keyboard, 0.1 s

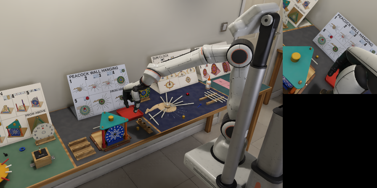R -41 745 1192, -2 100 0, -71 -1 71, 26, tips 21 33 177, 21 99 179, 9 62 105, -14 57 94, -30 56 85. Base. Camera 923, 1 48 88, 100 -2 0

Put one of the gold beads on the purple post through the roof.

> d10 f12 w6 e4 x1
